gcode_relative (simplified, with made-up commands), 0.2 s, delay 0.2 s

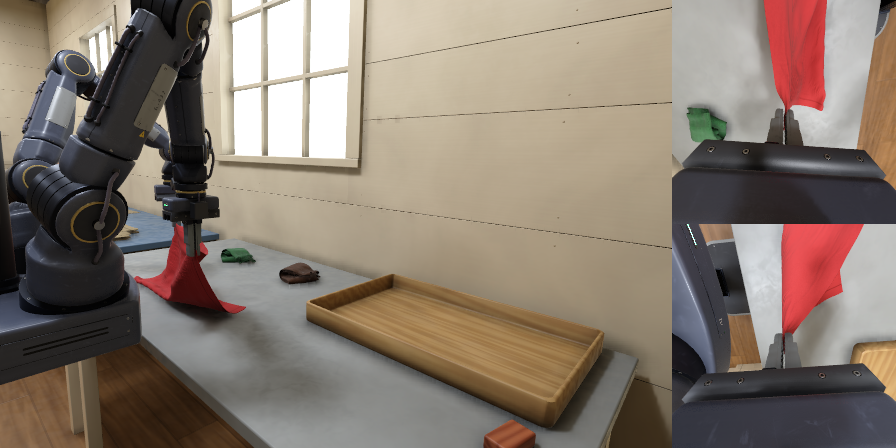R 300 -90 991, 0 0 -100, 100 1 0, 3. L 434 294 987, 1 0 -100, -97 25 -1, 3. Base. Camera -101 -921 1208, 71 68 -17, 70 -72 3

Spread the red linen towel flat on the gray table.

T1 G91 G1 X-5.9 Y3.1 Z32.5 A0.0 B0.0 C0.0 S0.0
T2 G91 G1 X-39.1 Y13.8 Z32.6 A-0.1 B0.1 C3.5 S3.1
